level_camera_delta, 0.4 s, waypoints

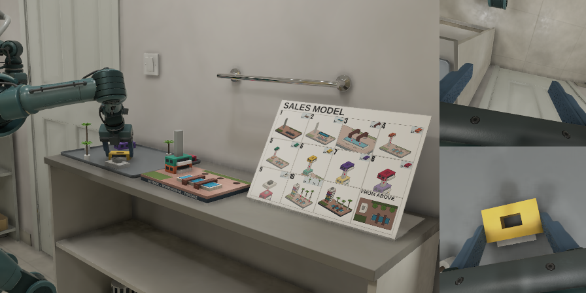R -359 386 1678, 0 87 50, 100 0 0, 76. L -783 230 1812, 0 100 0, -74 0 68, 110. Base. Camera 1216, 0 21 98, 100 -2 0

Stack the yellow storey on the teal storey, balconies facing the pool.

R501483499500499500490 L500500500 B500500500
